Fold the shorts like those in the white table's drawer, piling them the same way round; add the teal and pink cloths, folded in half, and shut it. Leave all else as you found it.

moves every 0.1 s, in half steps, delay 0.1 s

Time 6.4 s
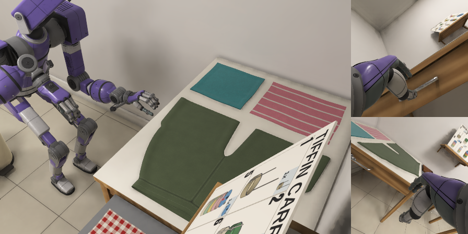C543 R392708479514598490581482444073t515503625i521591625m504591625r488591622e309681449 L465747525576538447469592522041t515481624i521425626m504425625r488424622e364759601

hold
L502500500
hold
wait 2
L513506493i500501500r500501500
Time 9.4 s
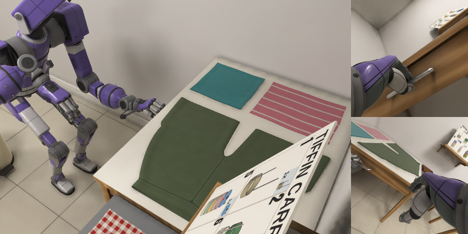C543 R392708479514598490581482444073t515503625i521591625m504591625r488591622e309681449 L477753517576538447469592522007t515465625i521442626m504442626r488442622e377758596

Lt502479491i499518494m500506496r500505498
Lt503471486i499522491m500509495
L498500502498500498500t503473487r501506498
L496496502498500498500i500518492r501505498
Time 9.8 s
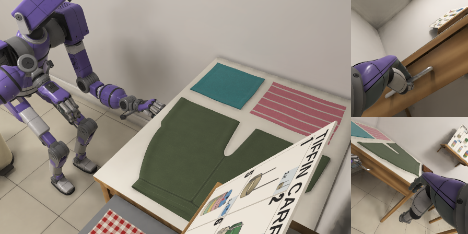C543 R392708479514598490581483444073t515503625i521591625m504591625r488591622e309681449 L477754516575539447468592523000t515458622i518448624m504448623r487445621e377758596

L498492502
Lr500501500
Lt503477489i498517492
Li497518492
Lr500502499
Lm500502499
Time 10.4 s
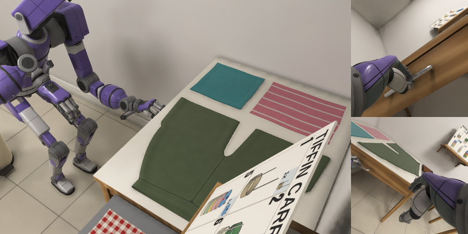C543 R392708479514598490581482444073t515503625i521591625m504591625r488591622e309681449 L477754517575538447469592522000t516458622i522449625m504450622r488447620e377758596

Li497519491
hold
Lt503476489
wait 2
L494494504m500502500
L492496507i498520490
L489498509m501503499
L485498511t504476489i498521490
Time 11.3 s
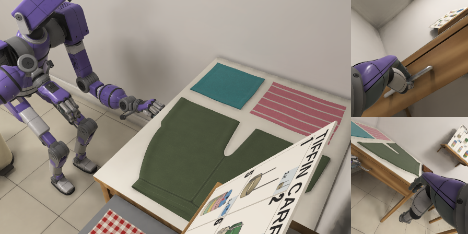C543 R392708479514598490581482444073t515503625i521591625m504591625r488591622e309681449 L476754517575538447469592522000t516458623i521449625m504451622r488448620e377759597

L479498514
L471498518m500502499
L464498525i498522489
L454498532
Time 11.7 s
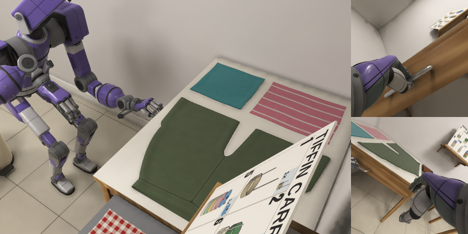C543 R392708479514598490581482444073t515503625i521591625m504591625r488591622e309681449 L474754519576538447469593522000t516458623i521449625m505451622r488448620e373759599

L449498536
L441498541t505476489
L437498545
L435498545
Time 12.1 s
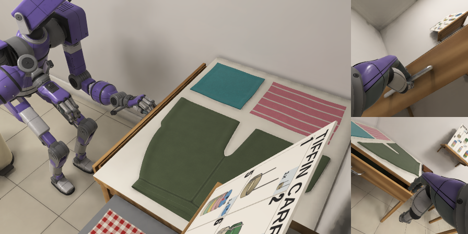C543 R392708479514598490581483444073t515503625i521591625m504591625r488591622e309681449 L465754525576538447469592522000t516458623i520449625m505451622r488448620e363759606

L435498547
L433498547i498523489
L435498545
L439498543
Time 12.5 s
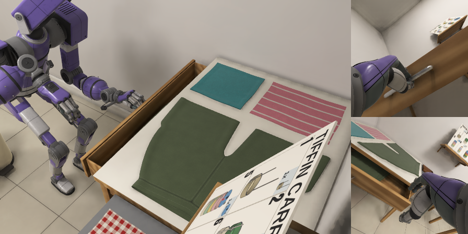C543 R392708479514598490581483444073t515503625i521591625m504591625r488591622e309681449 L450754536576538447469592522000t516458623i521449625m505451622r488448620e351757616

L445498538i498524488m500503499
L451498536
L456498532t505475488
L466498525
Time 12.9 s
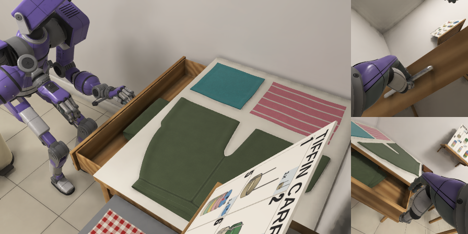C543 R392708479514598490581483444073t515503625i521591625m504591625r488591622e309681449 L440754543576538447469592522000t516459623i521449626m505452622r488448620e340752625

L473498520
L479498516
L485498513
L489498509
